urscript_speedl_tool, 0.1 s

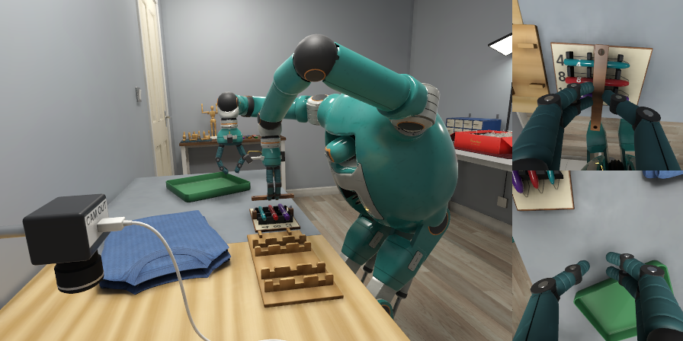R -98 232 1099, -1 100 -1, -99 -1 -14, 22, tips 0 -20 146, 12 20 147, -12 19 147. L 40 283 935, 0 100 -5, -12 5 99, 10, tips 0 14 145, 12 -12 146, -12 -13 146. Base. Camera 365, -1 21 98, 100 4 0

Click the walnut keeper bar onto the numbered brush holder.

speedl(in_tool([0.000, 0.000, 0.000, 0.00, 0.00, 0.00]), a=5) # right
rq_move(210) # right
set_thumb([0.000, 0.000, 0.000]) # right
set_index([0.000, 0.000, 0.000]) # right
set_middle([0.000, 0.000, 0.000]) # right
speedl(in_tool([0.000, 0.000, 0.000, 0.00, 0.00, 0.00]), a=5) # left
rq_move(255) # left
set_thumb([0.000, 0.000, 0.000]) # left
set_index([0.000, 0.000, 0.000]) # left
set_middle([0.000, 0.000, 0.000]) # left
set_base([0.000, 0.000, 0.00])
